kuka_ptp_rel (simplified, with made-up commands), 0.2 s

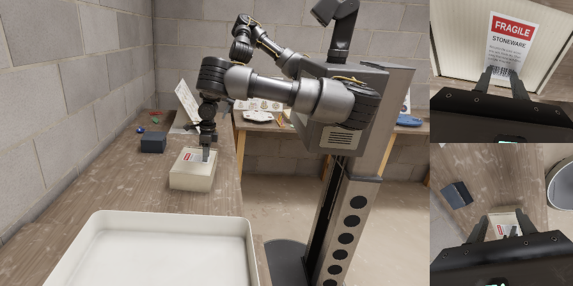R joints 124 26 -117 134 -67 -2 106, 461 -190 234, 31 -1 -95, -95 3 -31, 60. L joints 98 -5 -112 89 -67 8 2, 484 -17 90, 1 0 -100, -3 -100 0, 40. Torso joints 713. Base. Camera 378 933 581, 7 -91 -41, -99 -10 5

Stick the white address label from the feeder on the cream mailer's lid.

R: PTP_REL {A1 0.06, A2 -0.08, A3 0.03, A4 0.19, A5 -0.02, A6 -0.04, A7 0.25}
L: PTP_REL {A1 2.21, A2 1.03, A3 1.46, A4 1.92, A5 -1.25, A6 1.06, A7 0.82}
L: GRIP(60.0)
